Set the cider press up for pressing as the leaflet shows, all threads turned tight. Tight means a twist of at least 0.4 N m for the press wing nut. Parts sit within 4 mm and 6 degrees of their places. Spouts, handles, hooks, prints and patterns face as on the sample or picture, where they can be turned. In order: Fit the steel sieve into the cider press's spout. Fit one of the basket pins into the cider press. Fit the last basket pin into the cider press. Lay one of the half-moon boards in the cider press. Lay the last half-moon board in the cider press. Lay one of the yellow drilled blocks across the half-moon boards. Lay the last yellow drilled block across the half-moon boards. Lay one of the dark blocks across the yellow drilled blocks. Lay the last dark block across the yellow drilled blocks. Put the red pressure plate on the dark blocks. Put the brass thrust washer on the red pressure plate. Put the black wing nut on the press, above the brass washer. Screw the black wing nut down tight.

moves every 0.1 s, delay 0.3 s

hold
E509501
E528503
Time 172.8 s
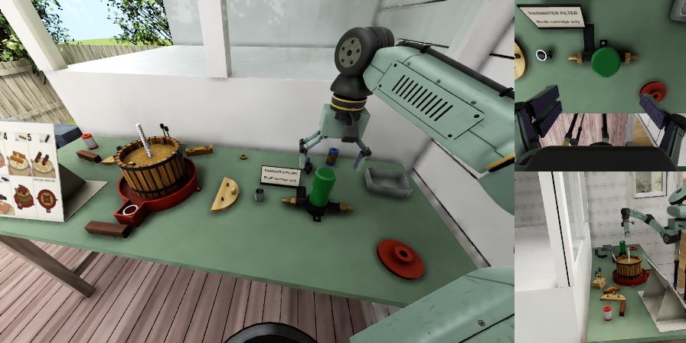C538 R548572344500600500598500482120e584543268 E510539

E547505
E550506
E536504
hold
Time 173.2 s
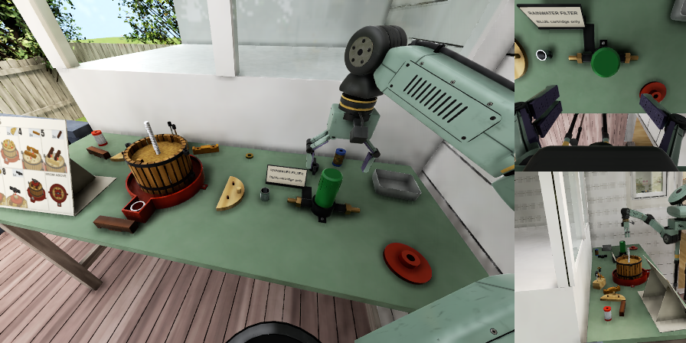C539 R558571340500600500597500474120e587542261 E515539

hold
hold
hold
hold
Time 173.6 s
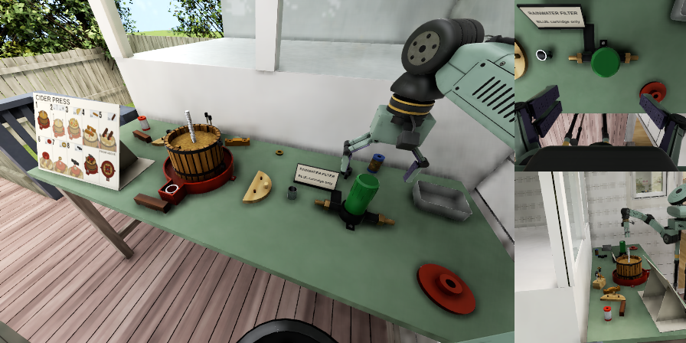C539 R571571332500600500593500462120e591542250 E522540

hold
R500499500
R500494500e500494500
R500486500e500485500
R500478500e500479500
R500473500e499477501
R500475500e499478501
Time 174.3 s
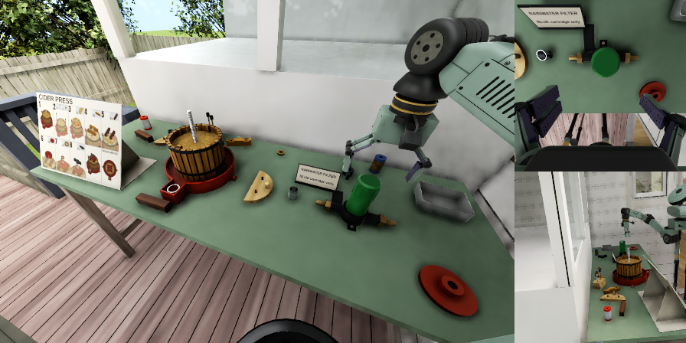C539 R571571332500600500592500462120e590542250 E522540

R500480500e500480500
R500480500e500479500
R500482500e501481499
R500487500e501483499
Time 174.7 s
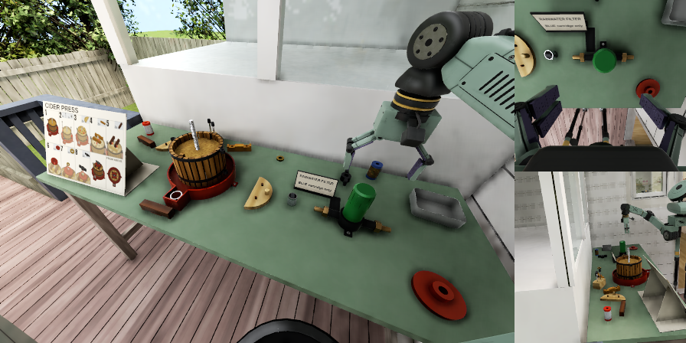C539 R571569332500600500592500462120e590541250 E522540

hold
R500500500
hold
hold
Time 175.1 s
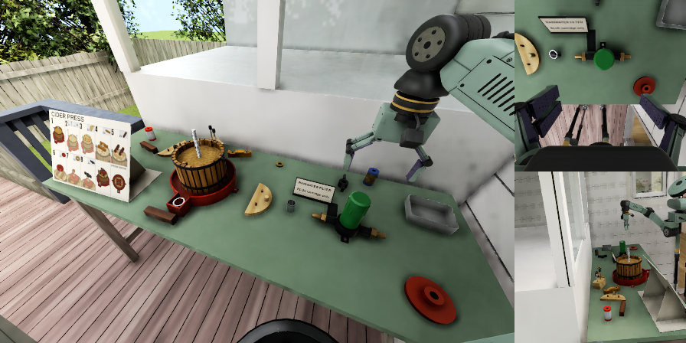C539 R571570332500600500592500462120e591542250 E522540

hold
R496503503500500500460
R490508508500500500460
R481515516500500500460
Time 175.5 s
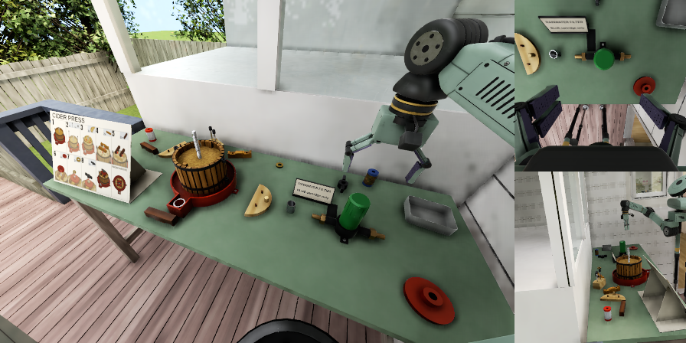C539 R571571332500600500592500462120e591542250 E522540

R472522522500500500460
R466527527500500500460e497503529
R464529529500500500460e495502533
R463530530500500500460e493503535
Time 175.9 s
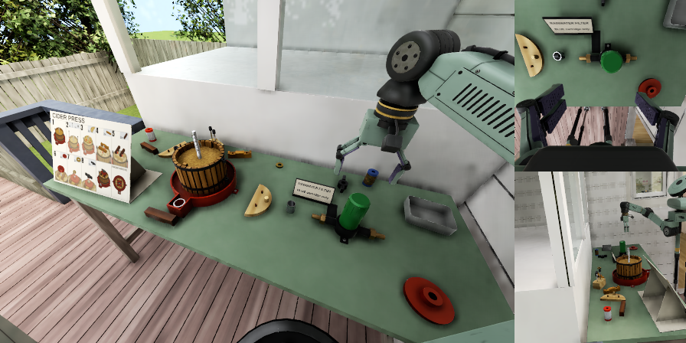C539 R566575337500600500592500462105e591543253 E522540

R462531530501500500467
R465533528
R468537526
R474543522e494516528
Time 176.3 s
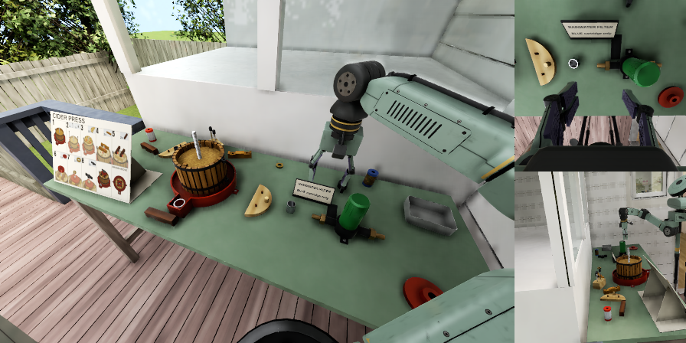C539 R550588349500600499592499462069e589544267 E522540

R479547518e496518523
R486543511e499518515
R492538506e501518510
R497527503e502513504
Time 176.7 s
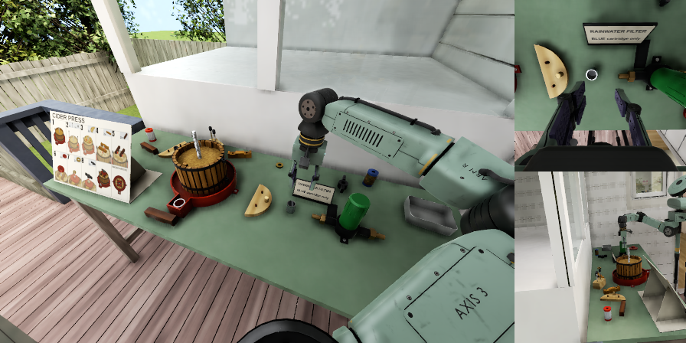C539 R538605359500600500592499462050e585550282 E522540

R499518501e501507502
R500508500e501504500
hold
hold
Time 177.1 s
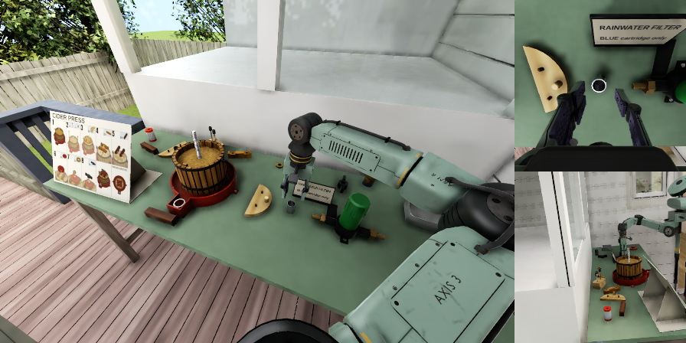C539 R535620362500600500592500462050e585557287 E522540

hold
R499507500
R498514499
R498520499499500500500
R499521500
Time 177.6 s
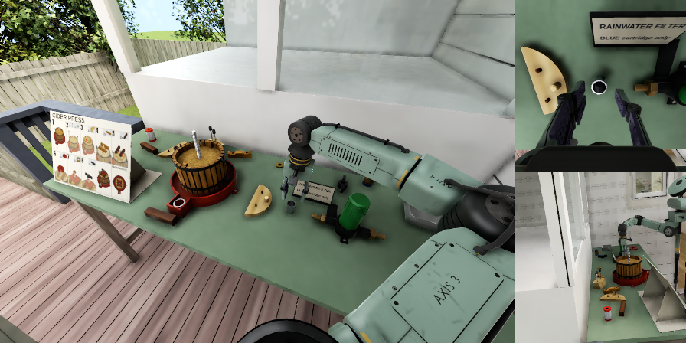C539 R535621362500600501592500462050e585558287 E522540

R500518500
R500513500e501504500
R500506500
hold
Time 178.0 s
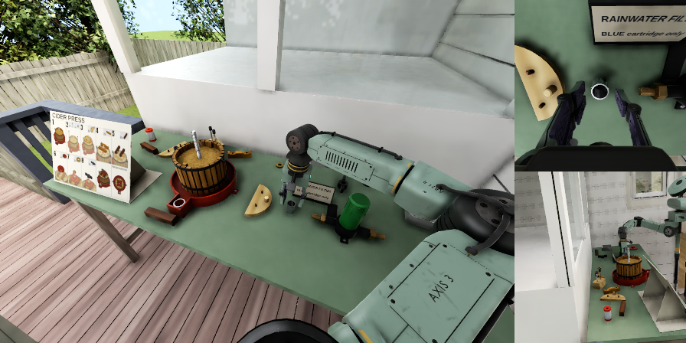C539 R534629362500600499592500462050e586563288 E522540

hold
hold
R500500500500500500469
hold
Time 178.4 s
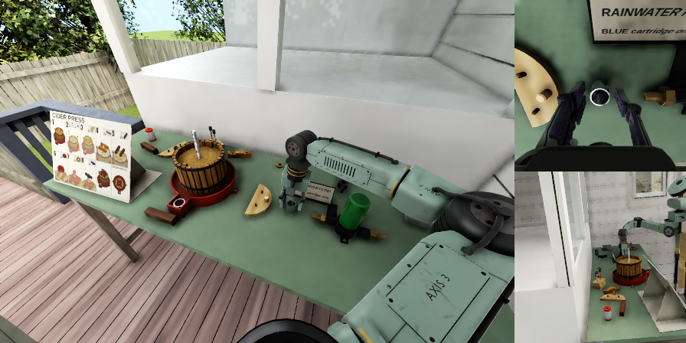C539 R534632362500600500592500462050e586563288 E522540

hold
hold
hold
hold
hold
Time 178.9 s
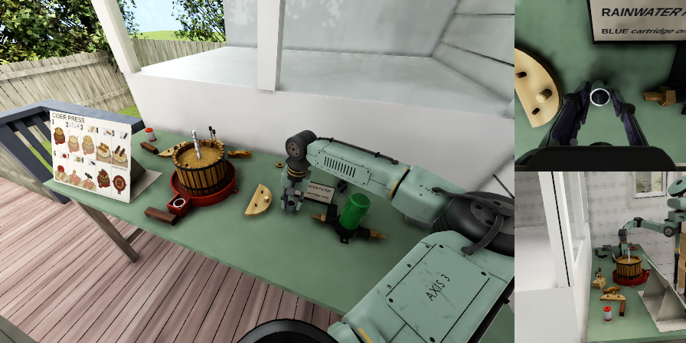C539 R534632362500600500592500462033e586563288 E522540

hold
hold
hold
R500495500
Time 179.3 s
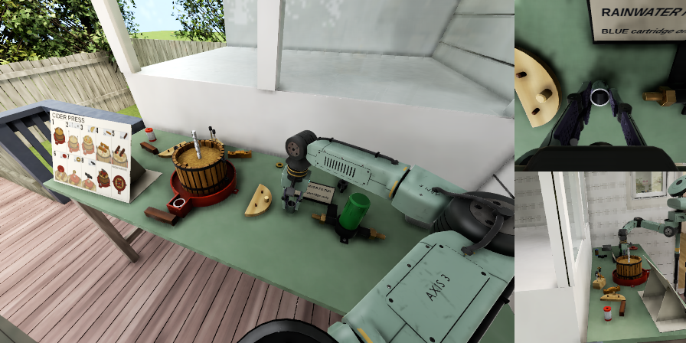C539 R534632362500600500592500462029e586563288 E522540

R499489500
R498480500
R494475500
R487474501e493485505
R477475501e490484509
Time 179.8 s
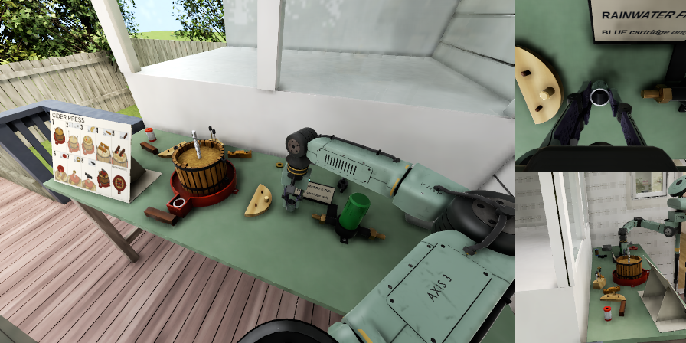C539 R533627362500600500592500462029e586561288 E522540

R466479501e486487516
R457484500e482489521
R450489501e478490525
R448494501e475493527
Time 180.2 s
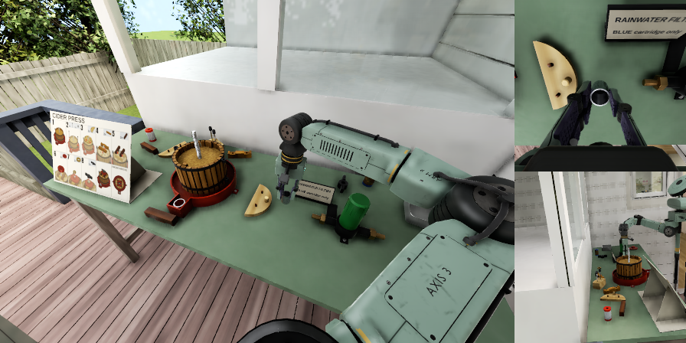C539 R527618362500600500592500462029e583556290 E522540

R447497501e474495527
R447499501e471496528
R446499501e469497527
R447499501e467498526
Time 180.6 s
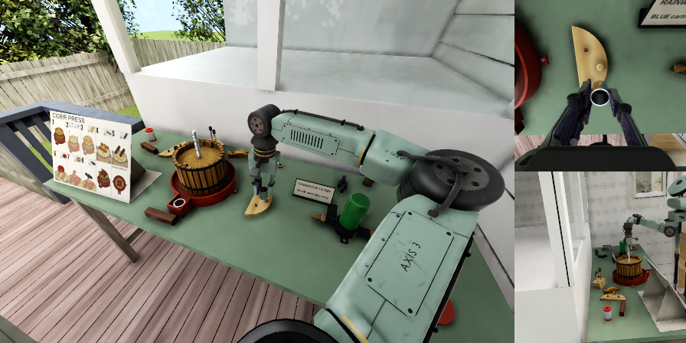C539 R505614362501600499592499462029e574552301 E522540

R448499501e465498525
R447499500e463499524
R445499500e459499523
R446499501e457500521
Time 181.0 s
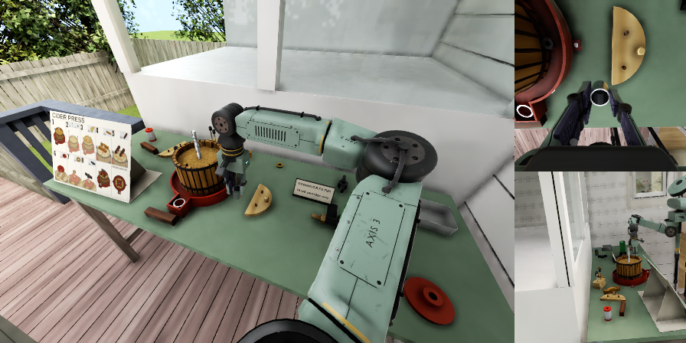C539 R483613363501600499592499462029e560550313 E522540

R445499501e456501519
R446499501e456502516
R448500501e454503514
R450501501e456504511
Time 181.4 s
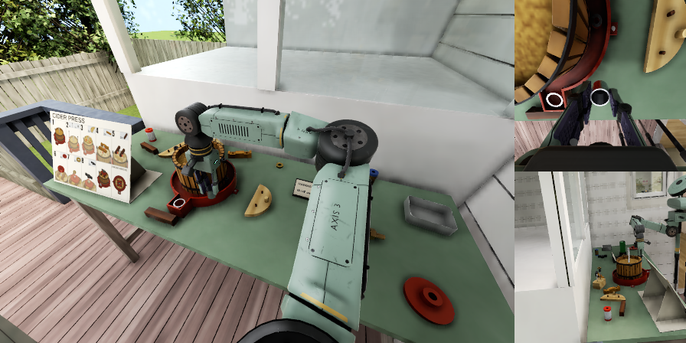C539 R460613363501600499592499462029e543550323 E522540

R458504500e463505508
R468506500e472505505
R482508501
R492509501
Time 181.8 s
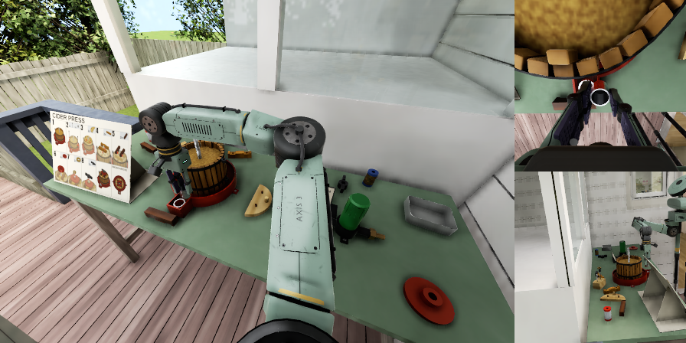C539 R438613364501600499592499462029e523551329 E522540

R498507500
hold
hold
hold
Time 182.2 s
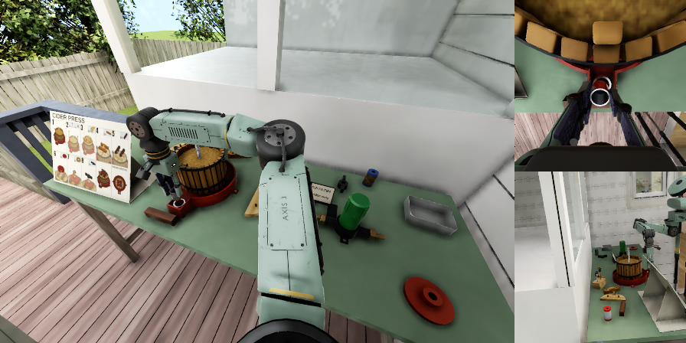C539 R431617364500600500592500462029e515554331 E522540

R502501499
R503503497
R502506497
R501508499
R501511500
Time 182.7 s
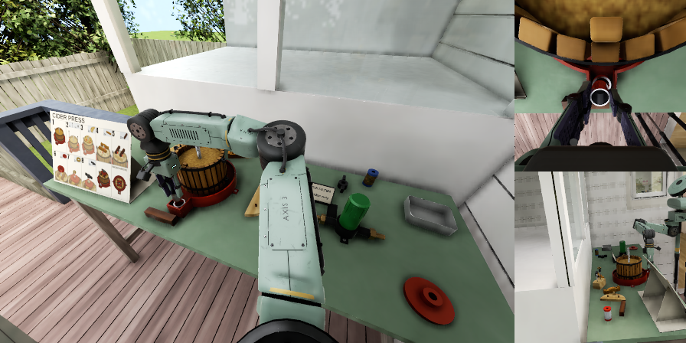C539 R431617363500600500592500462029e515554331 E522540

R501512500
R500511500
R500508500
R500504500
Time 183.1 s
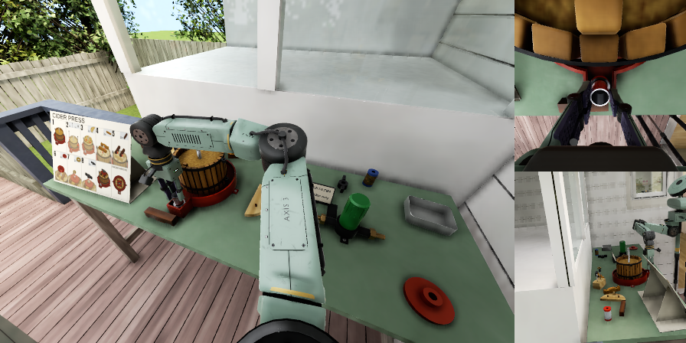C539 R432621363500600500592500462029e516556331 E522540

hold
R500500500
hold
R500500500500499500515
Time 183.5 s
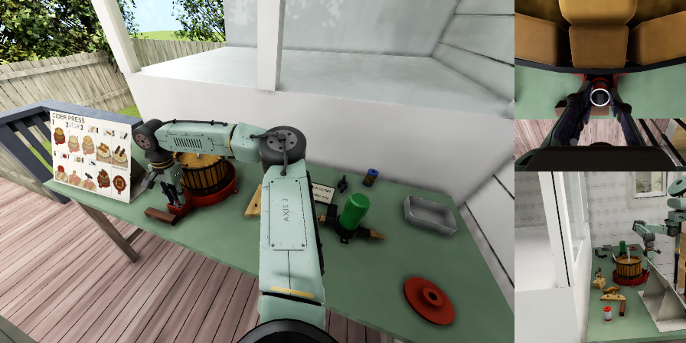C539 R432624363500600500592500462029e516558332 E522540

hold
hold
hold
hold
hold
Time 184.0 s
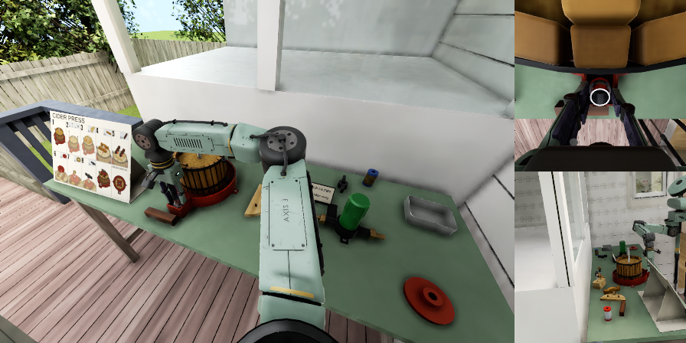C539 R432624363500600500593500462040e516558332 E522540

R500495500
R500489500e500492498
R503484499e502489497
R507481497e506489496
R516482494e516490495
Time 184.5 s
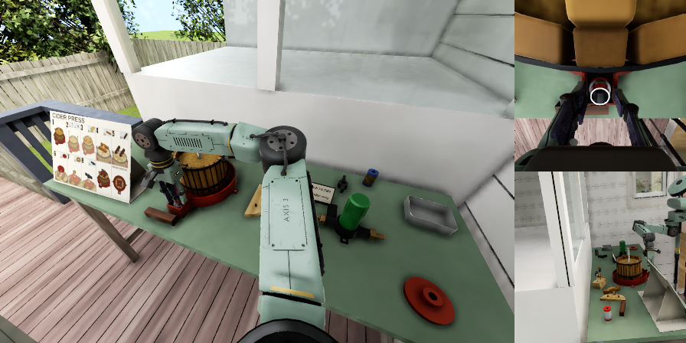C539 R432623363500600500593500462044e516557332 E522540

R526485491500499500492e526489493
R538489487499498500500e539497492
R546490485499497500500e547506491
R551491487
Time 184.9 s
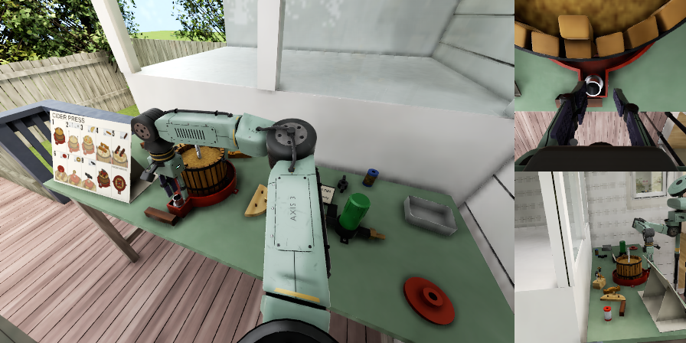C539 R437615361500600500593500463044e520553330 E522540

R552491490500498500500
R552492495499497500500
R553492500499497499500e542499478
R553492504499497499500e538499477
